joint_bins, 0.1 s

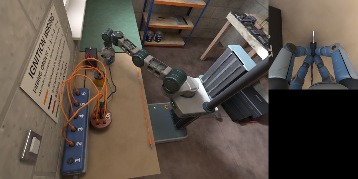R joints -10 57 83 7 -18 89 -172, 617 -359 857, 1 0 -100, -80 60 -1, 14, tips 0 -20 156, 20 0 156, 0 13 159, -14 0 159. Torso joints 579. Base. Camera 638 479 1715, -20 -53 -83, -98 15 14

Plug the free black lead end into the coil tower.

121 143 113 148 104 112 158 0 128 128 128 128 128 128 128 128 128 128 128 128 128 128 128 128
